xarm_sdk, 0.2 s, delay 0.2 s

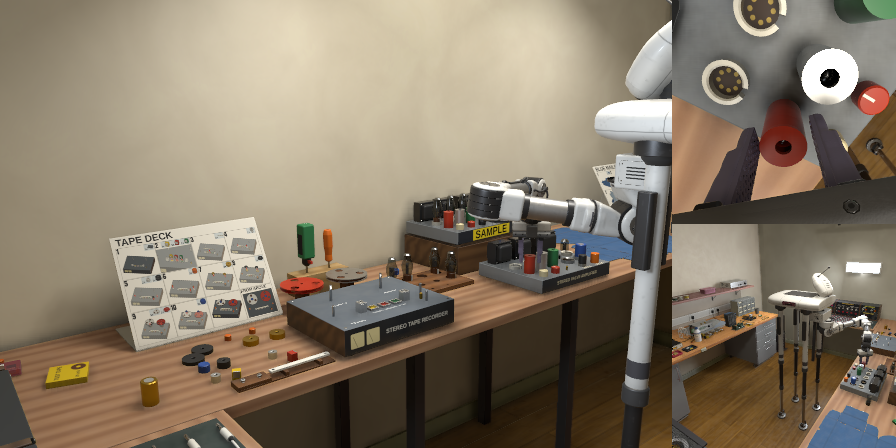R 608 -83 96, 1 -1 -100, -75 -66 0, 42. Base. Camera -560 1444 610, 81 -55 -21, -57 -82 -3
arm.set_servo_cartesian([608.0, -82.5, 95.8, 180.0, -0.6, -48.7])
arm.set_gripper_position(324)
base.move(0.0, 0.0, 0.0)

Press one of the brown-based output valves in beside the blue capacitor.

arm.set_servo_cartesian([631.0, -67.8, 165.4, 180.1, -0.1, -54.4])
arm.set_gripper_position(394)
base.move(-0.1, -0.2, 0.0)
